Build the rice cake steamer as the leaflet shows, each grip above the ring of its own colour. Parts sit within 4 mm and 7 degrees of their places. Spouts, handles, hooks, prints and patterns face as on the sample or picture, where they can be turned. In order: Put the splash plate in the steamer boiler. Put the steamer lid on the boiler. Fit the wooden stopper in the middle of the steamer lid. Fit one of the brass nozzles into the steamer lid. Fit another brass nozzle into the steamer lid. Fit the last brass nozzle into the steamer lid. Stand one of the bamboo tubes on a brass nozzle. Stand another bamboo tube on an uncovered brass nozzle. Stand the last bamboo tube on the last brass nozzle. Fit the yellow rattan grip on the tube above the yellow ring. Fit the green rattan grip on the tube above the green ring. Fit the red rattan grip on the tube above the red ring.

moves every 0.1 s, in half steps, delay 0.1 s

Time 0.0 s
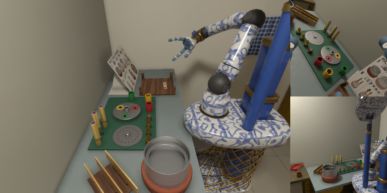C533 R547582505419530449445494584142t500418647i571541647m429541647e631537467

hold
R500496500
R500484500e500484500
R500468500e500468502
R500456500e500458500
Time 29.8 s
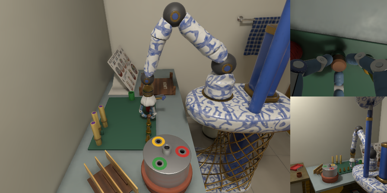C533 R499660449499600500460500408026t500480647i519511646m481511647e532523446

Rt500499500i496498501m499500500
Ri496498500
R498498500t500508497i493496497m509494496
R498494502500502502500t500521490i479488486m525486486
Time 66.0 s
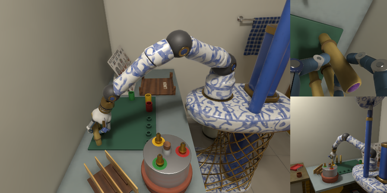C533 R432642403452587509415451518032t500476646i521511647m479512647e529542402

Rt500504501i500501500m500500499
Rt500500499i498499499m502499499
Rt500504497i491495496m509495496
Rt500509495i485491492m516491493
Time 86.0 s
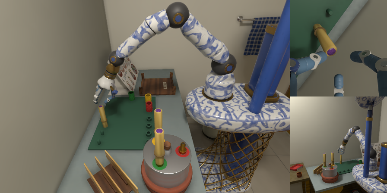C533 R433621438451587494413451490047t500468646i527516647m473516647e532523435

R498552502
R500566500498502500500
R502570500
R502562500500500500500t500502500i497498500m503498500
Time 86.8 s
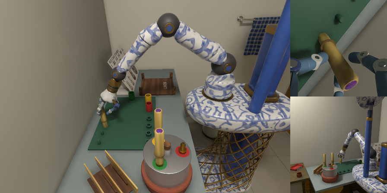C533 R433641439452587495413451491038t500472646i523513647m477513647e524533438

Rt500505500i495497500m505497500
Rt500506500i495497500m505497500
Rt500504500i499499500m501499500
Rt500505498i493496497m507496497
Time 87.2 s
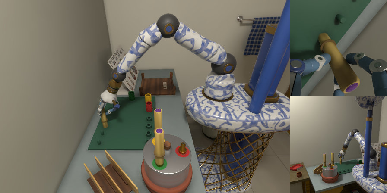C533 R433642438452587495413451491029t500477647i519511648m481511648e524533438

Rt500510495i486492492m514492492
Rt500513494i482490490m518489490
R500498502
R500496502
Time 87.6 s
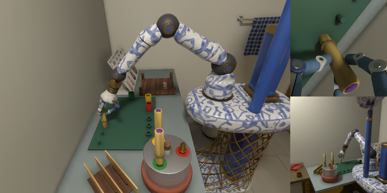C533 R433642438452587495413451491026t500478646i518510646m482510646e524533438

R500492502m517491491
R500484500
R502474498
R512456493500498500500
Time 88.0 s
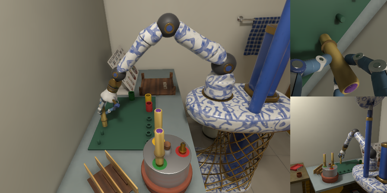C533 R433639439452587494413452491026t500478646i518510646m482511646e525531438

R527440482
R550440466500494500500
R569448455502488500500t500511495i484494492
R578452448502484498500
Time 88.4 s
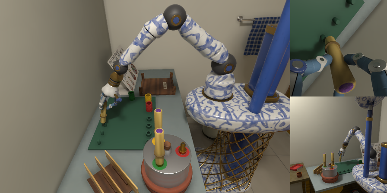C533 R441628434452587493414451488025t500479646i517509646m482510646e535520435

R582454448502482496500
R582456446504480496500e569452483
R580456448504478496500e571456483
R580454446502478496500
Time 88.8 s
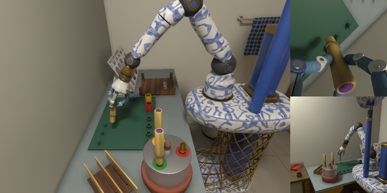C533 R458618422454588489415453475024t500479646i517509646m482510646e550509433

R580454448502480496500
R582454448502480496500
R582456446502480496500
R580456446504478496500
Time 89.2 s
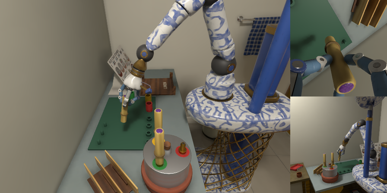C533 R476609411458589483419455462024t500479646i517509646m482510646e567501433

R580454448504478494500i483495492
R580454448502480494500
R580454446502480496500
R580454446502480496500
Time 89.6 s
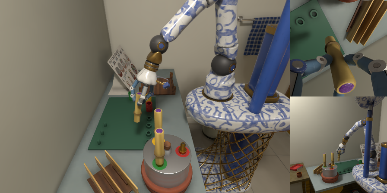C533 R493599399463591479425458450024t500479646i517510646m482510646e582497436

R580454446502478494500
R580454446502478494500
R578456446502480496500
R570456439502480496500
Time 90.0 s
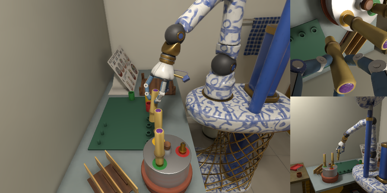C533 R511590388469592475432460438024t500479646i517510646m482510646e593496442

R559460427502480494500
R546478418502480494500
R541498411500482494500
R539510411500486496500
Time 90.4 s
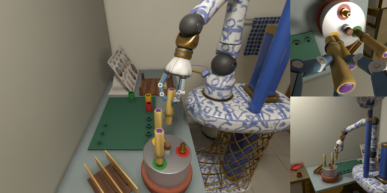C533 R523583372476593473441463428024t500479646i517510646m482510646e593496440

R536512419500490498500
R528508440
R517504463
R507502485
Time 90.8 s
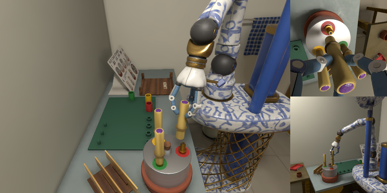C533 R530586356478593472444464425024t500479646i517510646m482510646e588497435

R502500496498498500500
hold
hold
R500508498502500496500
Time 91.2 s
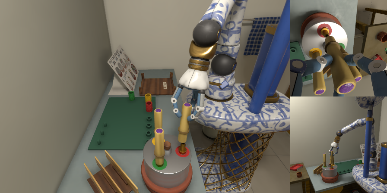C533 R530586356479593471445464425024t500479646i517510646m482510646e588497434

R500518496506500494500
R500524494510500493500
R500524496510500493500i483496493m518492491
R500526498
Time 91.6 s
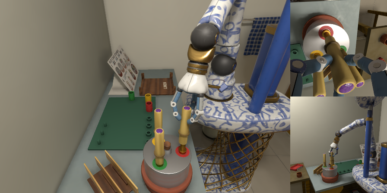C533 R530590355483595475443470423024t500479646i517510646m482510646e584498430

R500526500
R502530500
R502534502
R500530500
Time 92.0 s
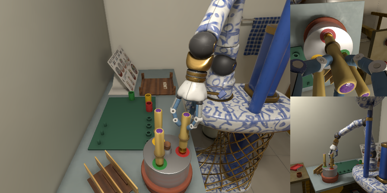C533 R530596355484596477443472423024t500480646i517511646m482511646e581499428

R500520500
R500510502
Rt500509496i483494492
hold
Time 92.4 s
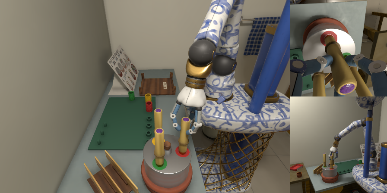C533 R530600355484596477443471423024t500481645i516512646m482512646e580499427

hold
Rt500504498i491496496m509495496
Rt500501500i499500500m501500500
Rt500499500i501500500m499500500
Rt500498500i501501500m499500500
Rt500497500i502501500m499500500
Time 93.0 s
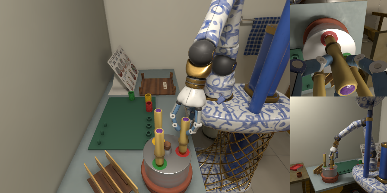C533 R530600355484596477443472423029t500478645i518513647m480513647e580499427

Rt500497500i502501500m498501500
Ri502501500
Ri503501500m498501500
Rt500498501i503500500m498500500
hold
R500492500t500494501i506501500m495502500
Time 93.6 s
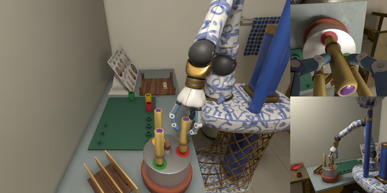C533 R530600355484596477443472423035t500475646i522514647m478514647e580499427

R500478500t500489500i510504500m491505500
R500454500t500489500i510505500m491505500
R500426500
R498418506
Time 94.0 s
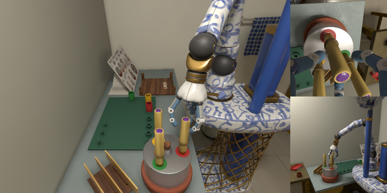C533 R530591355484596476443471423056t500463647i531518647m469518647e584498430

R495428516
R489456537500504498500
R485488567500508498500
R481514590500512496500
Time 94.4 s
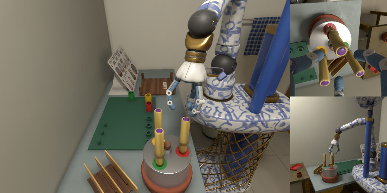C533 R528581363484596477441471425059t500463647i533519647m468519647e589497436

R477528600502518496500
R477538600502524494500
R477546600502528494500
R479548600502528494500
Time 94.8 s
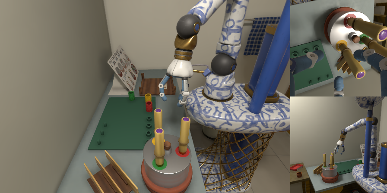C533 R523589384484596479428474435059t500463647i533519647m468519647e594496442

R479550598502528494500
R479550596502528494500
R477550598502528494500
R477548598504526494500
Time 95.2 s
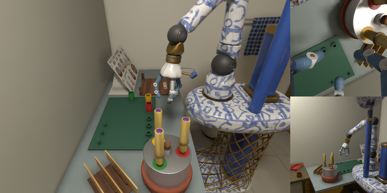C533 R519600406485597482415478452059t500463647i533519647m468519647e593496442

R479548598503526492500
R479550596503528492500
R477550596504528494500
R477548596504528494500
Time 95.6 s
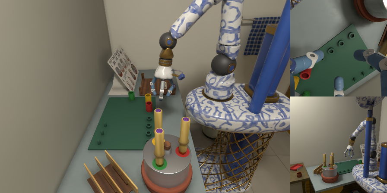C533 R514610427487598486406483469059t500463647i533519647m468519647e584497441

R477548598506528494500
R475550598506526494500
R475550596506526494500e421520494
R477550598506526494500
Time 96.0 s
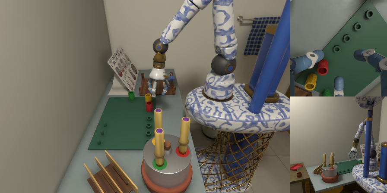C533 R508622451491599491401490491059t500463647i533519647m468519647e569500440

R477550596506526494500
R475550598506528494500
R475550596506528494500
R477550596506526494500
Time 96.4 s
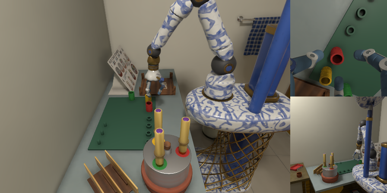C533 R504633472495600496401496511059t500463647i533519647m468519647e552507444

R477550596508524493500
R477548594506522494500
R479546588504516496500
R481538574504510500500
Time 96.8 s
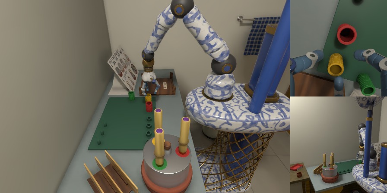C533 R500642490499600499403500524059t500463647i533519647m468519647e537519452

R488524549
R492512527
R497504510
R500502500500500500500
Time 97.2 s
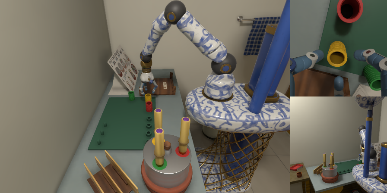C533 R498646497499600500403499525059t500463647i533519647m468519647e534523457

R500500498
hold
R500502500
R502510502
R504526504502500500500
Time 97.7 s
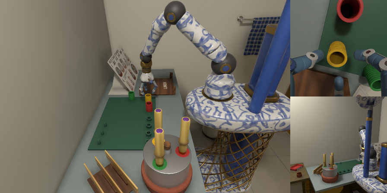C533 R498647497499600500403499525059t500463647i533519647m468519647e534523457

R504542506
R502546504e477528510
R500542500
R500532498t500505500i495497500m505497500
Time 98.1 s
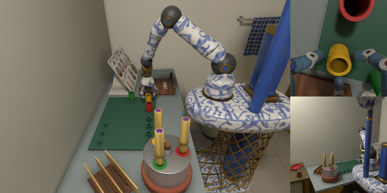C533 R498656498499600501403499525059t500463647i533519647m468519647e529529459

R500524500
R500514502t500505500m505497500
Rt500505500i495497500m505497500
Rt500505500i495497500m505497500
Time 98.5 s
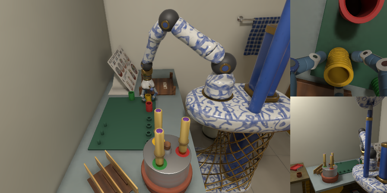C533 R498660498499600501403499525046t500469646i527516647m473516647e528531461

Rt500505500m505497500
Rt500505500i495497500m505496500
Rt500505498i493496497m508495497
Rt500518492i477486488m523486487
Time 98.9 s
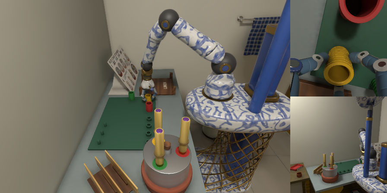C533 R498660498499600501403499525039t500473647i524514647m477514648e528531461

R502498500t500529484i464479475m536479474
R502496500t500532482i461478471m539478470
R500490500i462478471
R500480500
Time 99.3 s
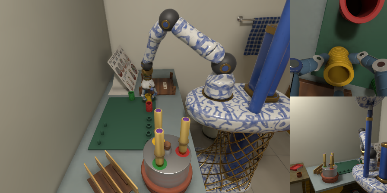C533 R499658498499600501403499525035t500475645i522513646m478513646e528530460

R501462492
R502436478500498500500
R505424454500494500500
R505428431500488500500
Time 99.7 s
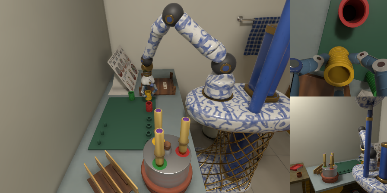C533 R499645491498600501403498522035t500475645i522513646m478513646e534522454

R506434413500482498500
R505438407500478498500
R507440405498476498500
R507440407498474500500
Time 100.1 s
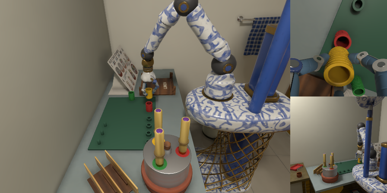C533 R500633473499600501400499508035t500475645i522513646m478513646e546511442

R507442407500474500500
R507442405500474498500
R507442405500474498500
R505440405500474500500
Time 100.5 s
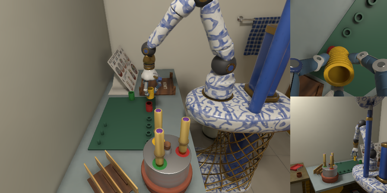C533 R502621453499600501401499489035t500475645i522513646m478513646e560503435

R505442405498476500500
R507442405498476498500
R505442407500474498500
R505442405500474500500
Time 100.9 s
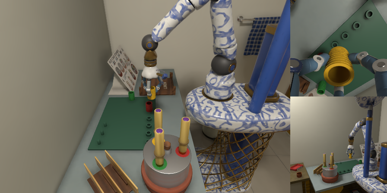C533 R504608433499600501404499471035t500475645i522513646m478513646e571500434

R507442405498476500500
R507442407498476498500
R505442407498474498500
R505442405500474500500
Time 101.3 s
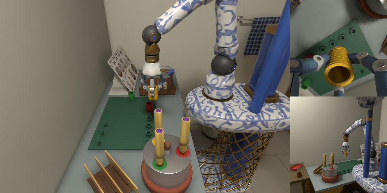C533 R505595412499600500412499453035t500475645i522513646m478513646e576498433

R507442405500476500500
R507442405498476498500
R505446405498474498500
R505448403498474500500
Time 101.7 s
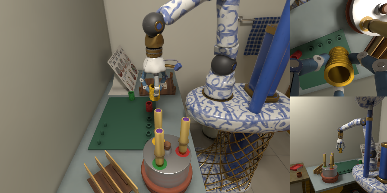C533 R507583392499600500422499438035t500475645i522513646m478513646e576499429

R507454403498480500500e487512461
R507464405500486500500
R504476419500490500500
R502488446
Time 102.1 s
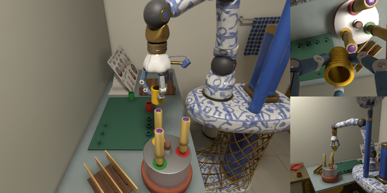C533 R508575370499600500430499428035t500475645i522513646m478513646e573502421

R502494472
R501498488
hold
hold
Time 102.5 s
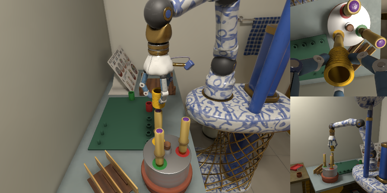C533 R509574368499600500430499428035t500475645i522513646m478513646e572503419

hold
hold
R500512502
R498526502
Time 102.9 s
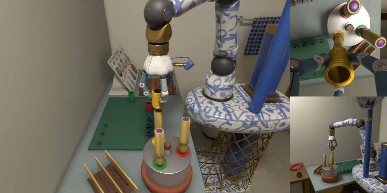C533 R509575368499600500430499428035t500475645i522513646m478513646e572503419

R498532502
R498530502
R500526502
R500524502
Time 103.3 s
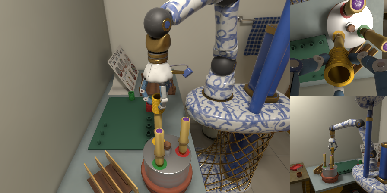C533 R508582368499600500430499428035t500475645i522513646m478513646e571503418

R502522500
R502524500
R500522500
R500520500
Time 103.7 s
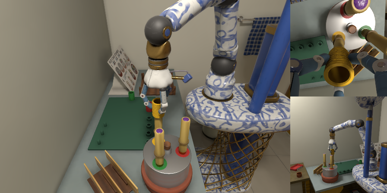C533 R508586368499600500430499428035t500475645i522513646m478513646e570503417

R500512500
hold
hold
R500512502t500530484i463477471m539479470
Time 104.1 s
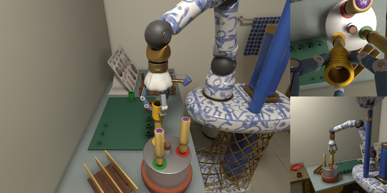C533 R508588368499600500430499428035t500475645i522513646m478513646e570504417

R500524502
R500538500
R502548500
R502554500
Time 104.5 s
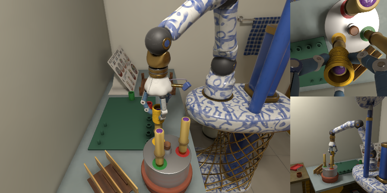C533 R508595368499600500430499428035t500475645i523513646m479514646e569504416

R502556502
R500548500
R500538500
R500528500
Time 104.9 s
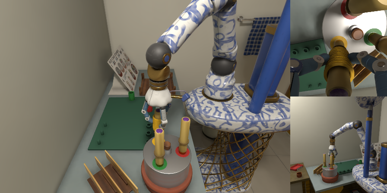C533 R508604368499600500430499428035t500475645i523513646m479514646e566506413

R502520502
R500512502
hold
hold
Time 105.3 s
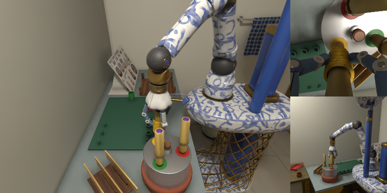C533 R508606368499600499430499428035t500475645i523513646m479514646e566506413

hold
R500506500
R500502500t500523489i469483481m530482481
R500502500t500508497i488493495m511493495
Rt500499500i500500501m500501500
Rt500499500i501500500m500501500
Rt500499500i501500500m500501500
Rt500498500i501501500m499500500
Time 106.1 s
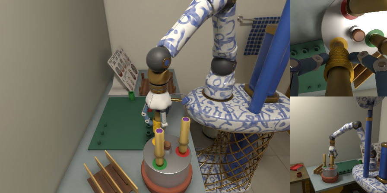C533 R508606368499600500430499428040t500472646i525514647m477515646e566507413

Rt500495500i504502500m495502500
Rt500494501i504503500m494502500
Rt500496501
hold
